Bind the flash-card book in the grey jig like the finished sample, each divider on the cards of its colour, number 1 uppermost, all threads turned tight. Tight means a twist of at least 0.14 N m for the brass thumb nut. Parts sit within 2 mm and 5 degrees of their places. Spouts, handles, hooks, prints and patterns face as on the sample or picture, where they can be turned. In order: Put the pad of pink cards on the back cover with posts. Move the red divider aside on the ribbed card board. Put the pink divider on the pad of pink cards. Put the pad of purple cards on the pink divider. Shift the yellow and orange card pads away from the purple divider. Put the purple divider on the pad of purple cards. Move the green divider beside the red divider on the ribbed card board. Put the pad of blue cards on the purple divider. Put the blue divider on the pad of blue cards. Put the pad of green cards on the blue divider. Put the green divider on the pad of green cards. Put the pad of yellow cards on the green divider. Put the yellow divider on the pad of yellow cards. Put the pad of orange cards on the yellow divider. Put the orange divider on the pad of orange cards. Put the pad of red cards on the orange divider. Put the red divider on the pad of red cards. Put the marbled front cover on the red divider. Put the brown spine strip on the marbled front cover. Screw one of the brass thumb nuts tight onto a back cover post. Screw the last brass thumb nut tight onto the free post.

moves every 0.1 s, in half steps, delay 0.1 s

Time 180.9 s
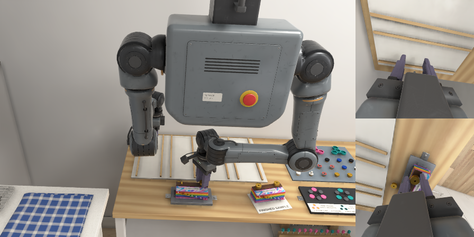C532 R535724487500600500547500412035e613664463 L481721560500600500501500400047e477664472

hold
hold
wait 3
R500500500500498500500
R500500500500490500500
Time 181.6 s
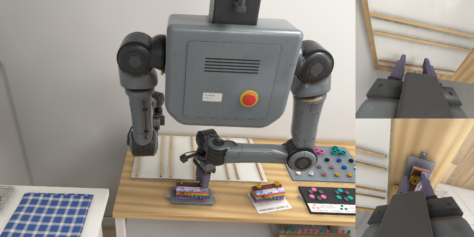C532 R535724488500600500544500410035e613664463 L481721560500600500501500400047e477664472

R500500500500464500500
R500500500500436500500
R502500499500410500500
R502500499500394500500
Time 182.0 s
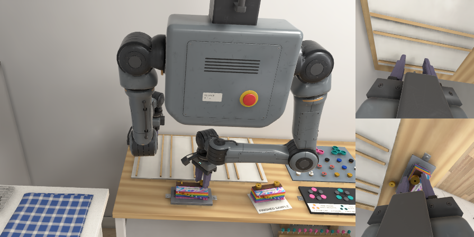C532 R535724488500600500573500432035e615663460 L481721560500600500501500400047e477664472

R500500500500388500500
R498498501500388500500
R500500500500388500500
R500500500500388500500
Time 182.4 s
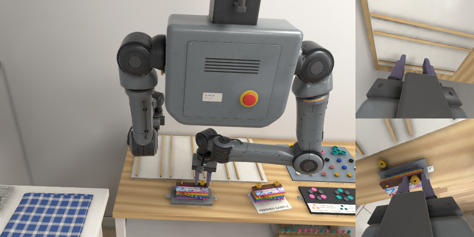C532 R535724488500600500600500499035e617663457 L481721560500600500501500400047e477664472

R500500500500388500500
R500500500500388500500
R500500500500388500500
R500500500500388500500
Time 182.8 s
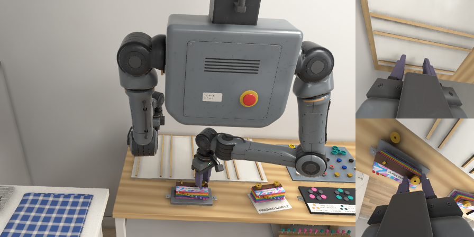C532 R535724488500600501557499582035e618662453 L481721560500600500501500400047e477664472

R500500500499388498500
R500500500499388498500
R500500500500388500500
R499500498500388500500
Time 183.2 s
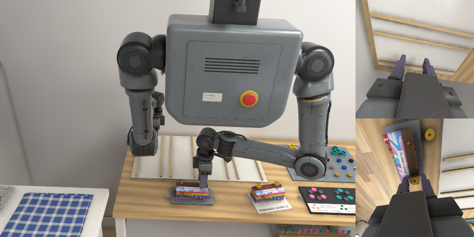C532 R535724488500600500486500599035e617662451 L481721560500600500501500400047e477664472

R500500500500388500500
R500500500500388500500
R500500500500388500500
R500500500499388498500e485502495
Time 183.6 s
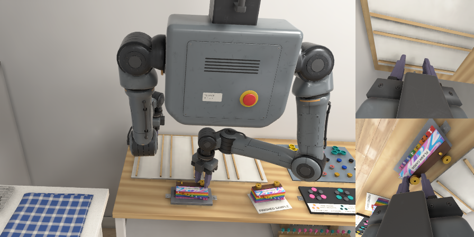C532 R535724488500600501416500554035e614663449 L481721560500600500501500400047e477664472

R500500500499386498500
R499500498500388500500
R500500500500388500500
R501500502500390500480
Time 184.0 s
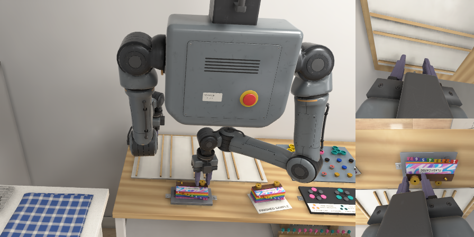C532 R535724487500600500404500472035e611663448 L481721560500600500501500400047e477664472

R500500500500404500500
R499500498500422500500
R500500500500454500500
R500500500500488500500
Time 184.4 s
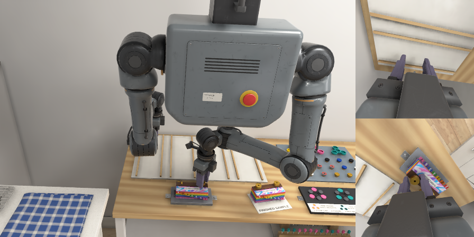C532 R535724488500600501447500415025e606664447 L481721560500600500501500400047e477664472

R500500500500522500500
R500500500500550500500
R500500500500580500500
R500500500500602500500
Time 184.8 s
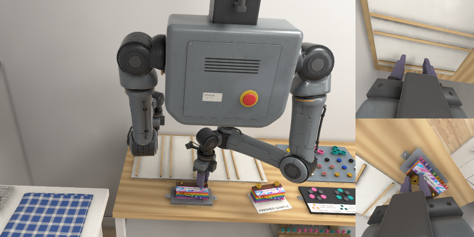C532 R535724488500600501432500427024e608664448 L481721560500600500501500400047e477664472

R500500500500610500500
R500500500500612500500
R500500500500612500500
R500500500500612500500
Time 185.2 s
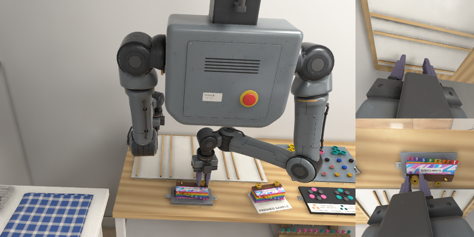C532 R535724488500600500400500491024e612663448 L481721560500600500501500400047e477664472

R500500500500612500500
R500500500501614502500
R500500500501612502500
R500500500500612500500
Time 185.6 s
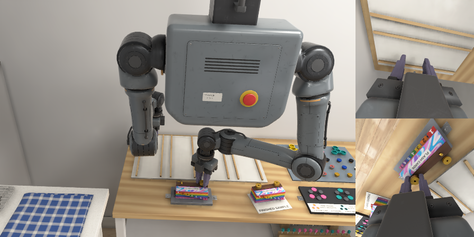C532 R535724487500600500436500577024e616662450 L481721560500600500501500400047e477664472

R500500500500612500500
R500500500501614502500
R500498500501612502500
R500500500500612500500
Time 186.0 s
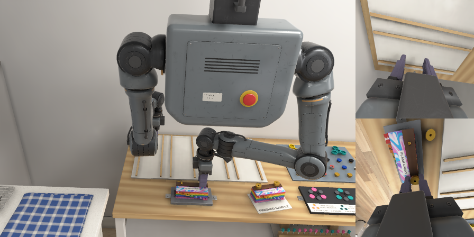C532 R535724487500600500506500600024e618662451 L481721560500600500501500400047e477664472

R500500500500614500500
R500500500500612500500
R500500500500612500500
R500500500500612500500
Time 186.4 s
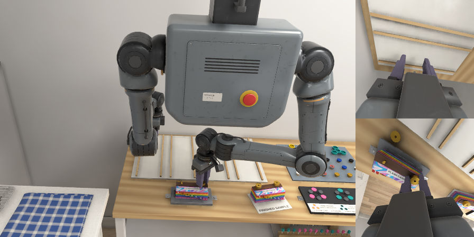C532 R535724487500600500579500561024e618662454 L481721560500600500501500400047e477664472

R498498501501608502500
R498498501501598502500
R500500500500570500500
R500500500500540500500
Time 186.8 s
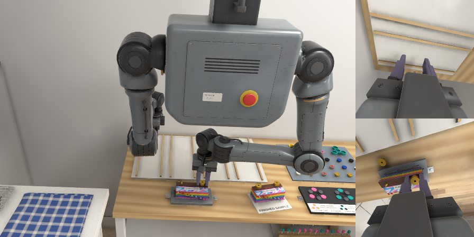C532 R535724487500600501599500486025e617663458 L481721560500600500501500400047e477664472

R500500500500518500500
hold
hold
hold
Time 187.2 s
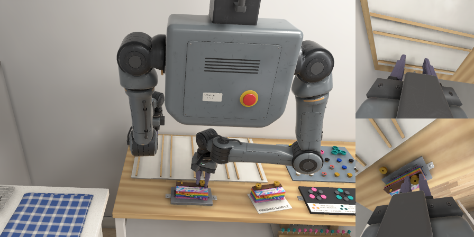C532 R535724487500600500595500468024e616663459 L481721560500600500501500400047e477664472

hold
R500500500500514500500
R500500500500528500500
R500500500500534500500
R500500500500534500500
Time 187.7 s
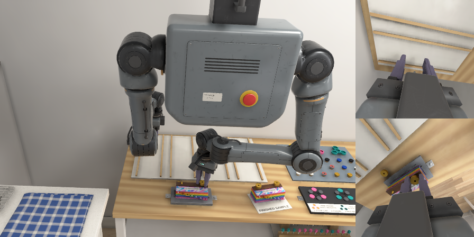C532 R535724487500600500590500455024e616663459 L481721560500600500501500400047e477664472

R498500501500522500500
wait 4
R500500500500502500512
hold
hold
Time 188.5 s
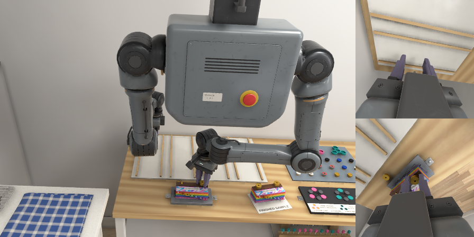C532 R535724487500600500583500445024e615663460 L481721560500600500501500400047e477664472

hold
hold
hold
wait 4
R498494501
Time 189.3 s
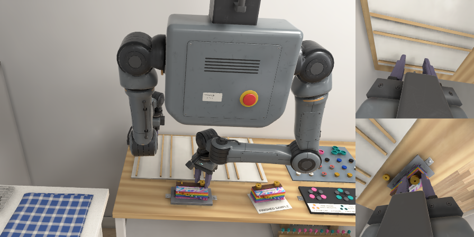C532 R535724487500600500583500444036e615663460 L481721560500600500501500400047e477664472

R498486501500498500500
R500484500500494500500
R500484500500490500500
R497488503500480500500
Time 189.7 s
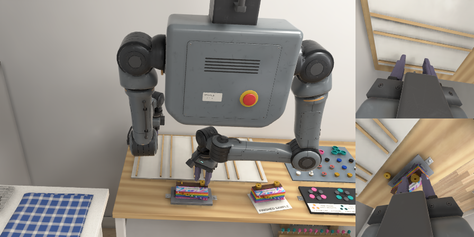C532 R535720488500600500585500448036e616663463 L481721560500600500501500400047e477664472

R491494505500466500500
R488500505498450501500
R487500506498438501500
R484500509500424500500
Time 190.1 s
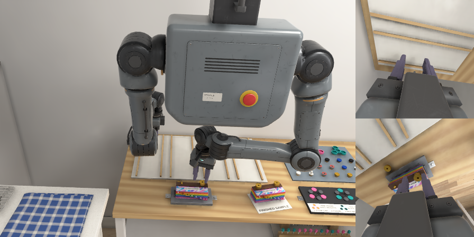C532 R532720489500600500598500481036e615663461 L481721560500600500501500400047e477664472

R481500512500410500500
R479500513501402502500
R479500513501398502500
R479500513500394500500
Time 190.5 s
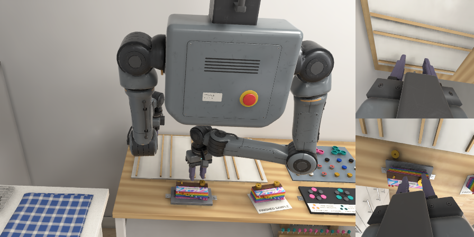C532 R529720491499600500590501543036e612664459 L481721560500600500501500400047e477664472

R478500514500394500500
R478500511500394503500
R478500511500394503500
R479500513501394502500
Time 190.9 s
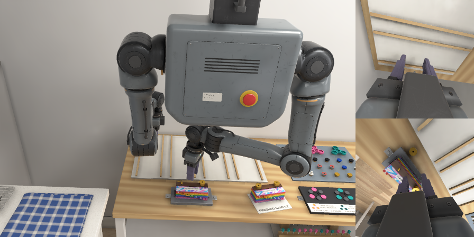C532 R524720494499600499531501595036e607664456 L481721560500600500501500400047e477664472

R478498514501394502500
R478500514501394502500
R477500513501394502500
R479500513503394503500
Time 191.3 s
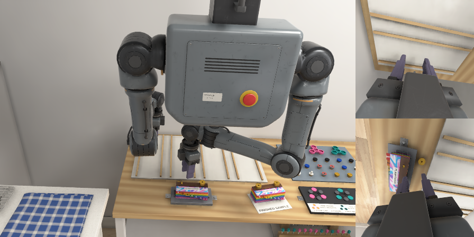C532 R518720497498600499444500583036e598665455 L481721560500600500501500400047e477664472

R479500513503396503500
R481500512501402502500
R481500512503410500500
R484506509501424502500
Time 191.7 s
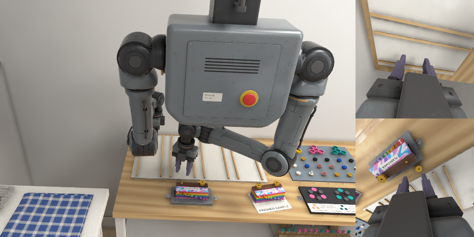C532 R514720500498600499403498522036e591665457 L481721560500600500501500400047e477664472

R488516508501438502500
R491528505501452502500e503500524
R493536504501466502500
R497534503500480500500
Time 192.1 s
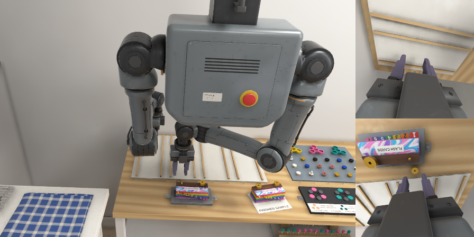C532 R512724501497600499401497486036e590665461 L481721560500600500501500400047e477664472

R498522501500490500500
R498512501
hold
hold
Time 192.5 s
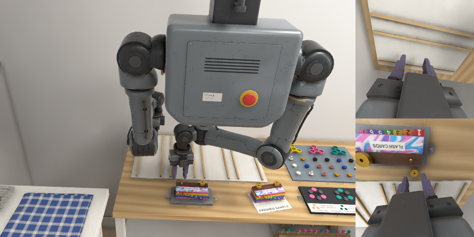C532 R511729501497600499402497479036e591665465 L481721560500600500501500400047e477664472

hold
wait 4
R499504498500504500500
R499510498500508497500
R500522500502512496500
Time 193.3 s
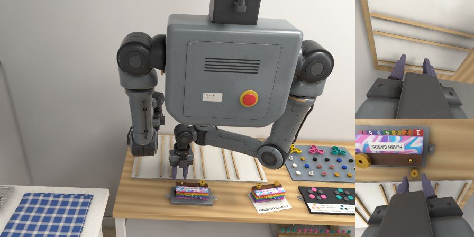C532 R511729501498600499402497482036e591665465 L481721560500600500501500400047e477664472

R500534500502514496500
R502538499
R500534500500504500500
R500524500
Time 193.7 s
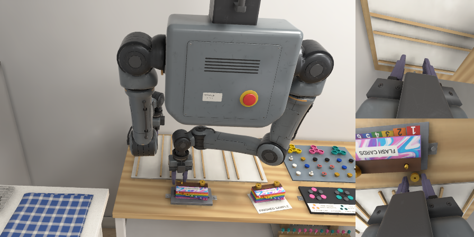C532 R512737501500600500401500489036e591664470 L481721560500600500501500400047e477664472

R500512500
hold
hold
R500500500500500500484
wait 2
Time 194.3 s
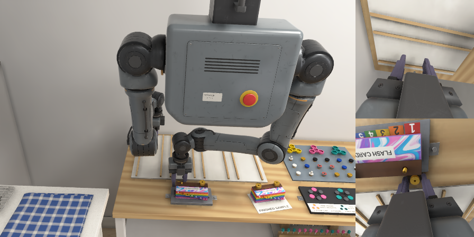C532 R511739501500600500401500490036e592664472 L481721560500600500501500400047e477664472

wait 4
R500500500500500500495
hold
hold
R500496500
R500490500 L497498500
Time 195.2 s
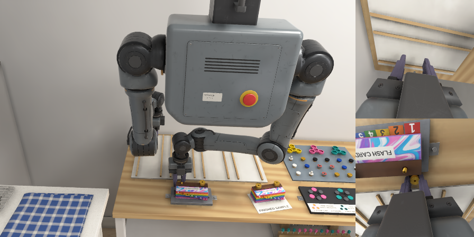C532 R511739501500600500401500490024e592664472 L481721560500600500501500400047e477664472

R502478499500498500500 L489496499500498500500
R500464497500494500500 L477498501500494500500
R499446490500478500500 L453500504500488500500
R501434483500458500500 L427498505500482500500
